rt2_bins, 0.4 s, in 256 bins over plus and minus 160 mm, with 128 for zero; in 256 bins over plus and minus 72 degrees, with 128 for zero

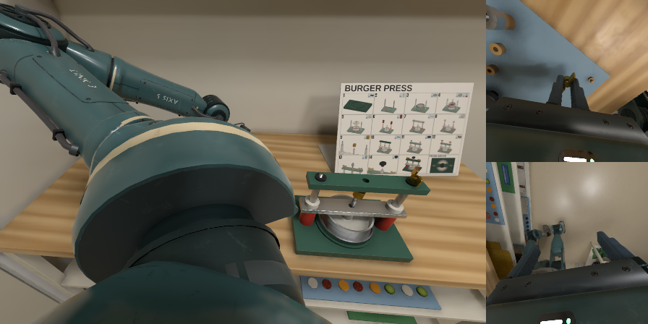R 307 -281 263, 0 0 -100, 0 -100 0, 110. L 122 518 66, 0 0 -100, 1 -100 0, 16. Base. Head 72 39. Camera 55 82 483, 23 74 -64, 95 -30 0

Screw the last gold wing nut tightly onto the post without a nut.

0 128 128 128 128 128 128 0 153 104 178 128 128 157 254 128 128 128 128 128
